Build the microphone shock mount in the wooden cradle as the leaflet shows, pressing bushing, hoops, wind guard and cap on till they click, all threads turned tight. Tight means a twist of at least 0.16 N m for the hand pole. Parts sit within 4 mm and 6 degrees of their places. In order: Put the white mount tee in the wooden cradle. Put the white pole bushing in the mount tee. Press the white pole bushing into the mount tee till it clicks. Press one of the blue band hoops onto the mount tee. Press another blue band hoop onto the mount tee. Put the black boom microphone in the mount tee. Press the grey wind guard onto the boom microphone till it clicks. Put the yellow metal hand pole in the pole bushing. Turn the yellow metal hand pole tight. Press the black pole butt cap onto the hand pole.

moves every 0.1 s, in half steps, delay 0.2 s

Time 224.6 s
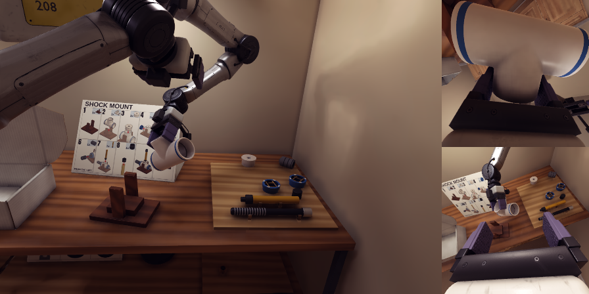C523 R478521389514553584599500484094e412527304 L456577434486550414574447458070e521511511

L416504449504470554500e453592450
L421524454505474550500e443588451
L442542469502482534500e451564465
L467548485501490517500e467540477
L490532496501496506500
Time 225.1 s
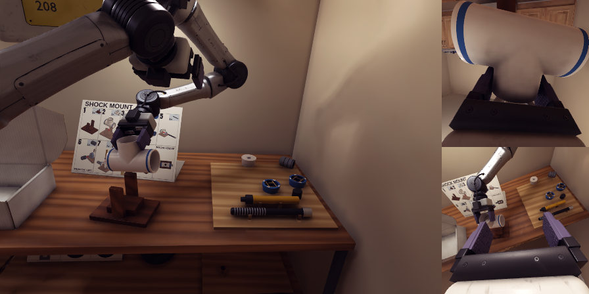C523 R478521389514553584599500484094e412527304 L436577421487545412598492481070e510533500

L497512501
hold
hold
L501508498
L501516498
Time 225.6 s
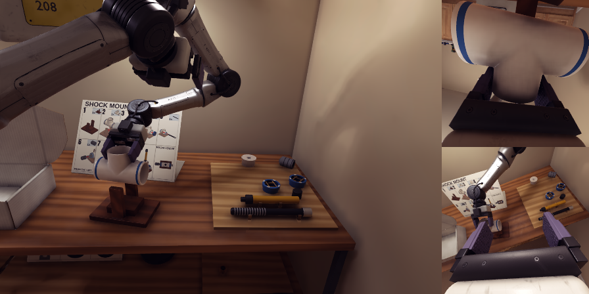C523 R478521389514553584599500484094e412527304 L431583419488545412599500486070e506538497

L501518498
L500516500502502501500
L500514500
L500516500
L500518500
